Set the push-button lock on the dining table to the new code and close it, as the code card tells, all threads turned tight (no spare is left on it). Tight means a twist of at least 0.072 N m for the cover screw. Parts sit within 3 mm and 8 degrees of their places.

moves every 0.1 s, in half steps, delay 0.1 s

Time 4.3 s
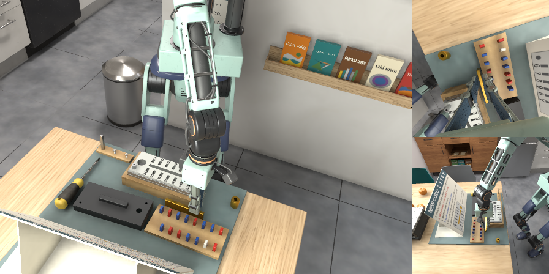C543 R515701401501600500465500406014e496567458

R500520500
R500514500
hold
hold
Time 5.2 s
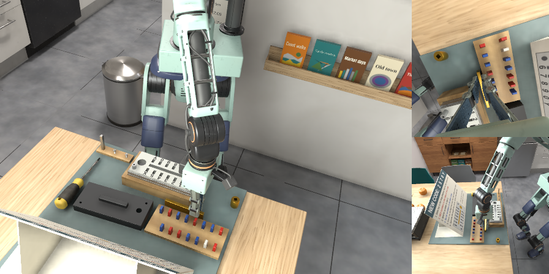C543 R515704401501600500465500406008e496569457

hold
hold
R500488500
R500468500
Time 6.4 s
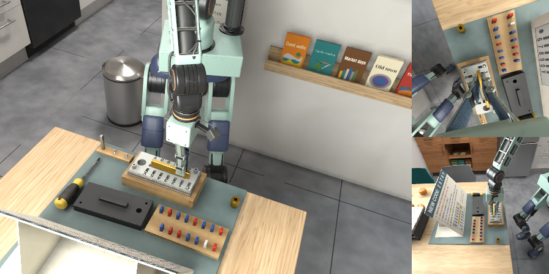C543 R503687422501600499467499406008e490549477

R491514514
R497506503500498502500
hold
hold
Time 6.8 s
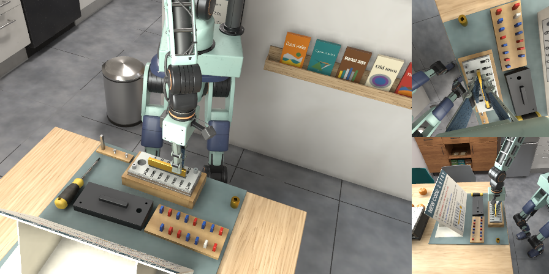C543 R501689424500600500467500405008e489549477

R502500502
R502502502502502500500
R500508500
R500514500
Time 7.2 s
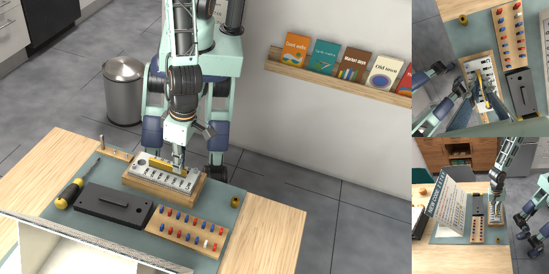C543 R501690424500600501467501406008e489550476

R500520500
R500524502
R500516502
hold
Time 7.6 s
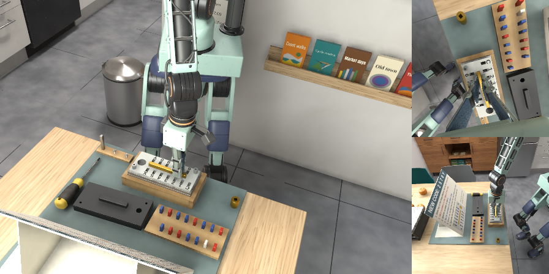C543 R501694424500600500467500406008e489552473

R500500500500500500500
hold
R500500500500500500510
R500500500500500500506
hold
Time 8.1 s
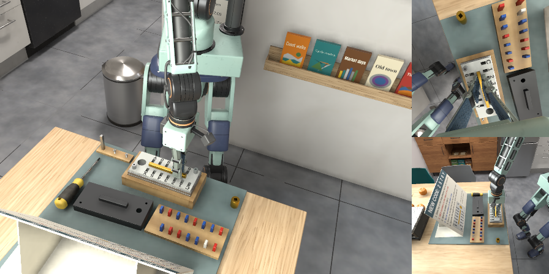C543 R502694424501600500467500406014e489552473

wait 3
R500498500
R502482500
R510468498500506500500
R541472489500524500500
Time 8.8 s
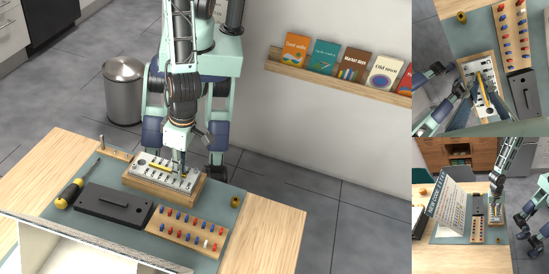C543 R502692424501600500466500406014e490550475

R577486477500544500520
R601496467500558502500
R613500466500564502500
R614506468500564500500
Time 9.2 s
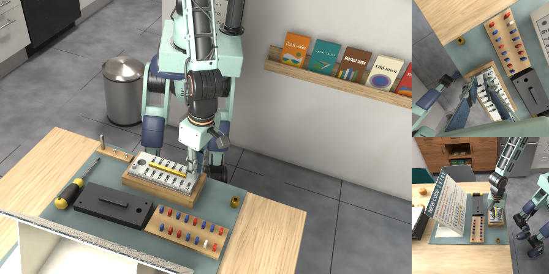C543 R519689419500600500436500423029e504552472

R606514468498562500500
R585528475498554500500
R562538482498542500500
R530536489498528498500
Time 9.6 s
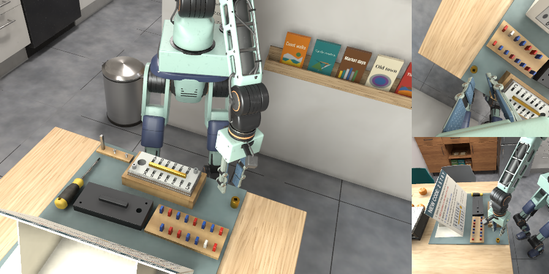C543 R540693413500600501410500456034e519559466

R511526495498518498500
R502514500
hold
hold
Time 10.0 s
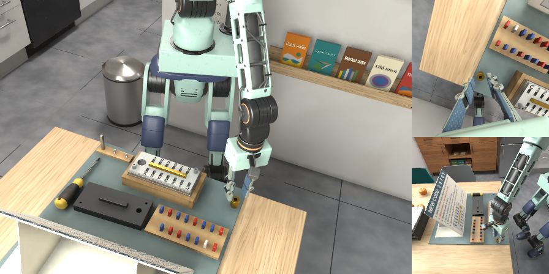C543 R542698412500600500406500467034e521561465

hold
R500498500500524500500
R500496500500552500500
R500496500500576500500
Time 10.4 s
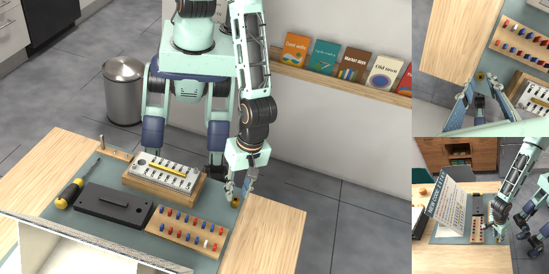C543 R542698412500600500402500479034e522561466

R498496500502588500500
R500498500502594500500
R500504500500596500500
R500506500500582500500
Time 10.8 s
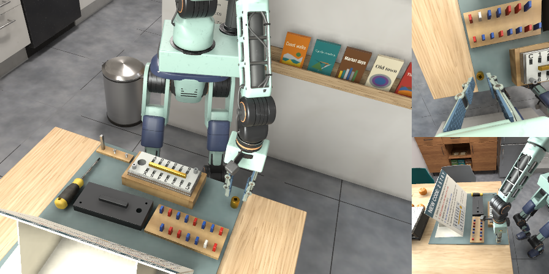C543 R542697412501600501410500543034e529561468

R498504500500564500500
R500502500500534500500
R500500502500510500500
R500500500
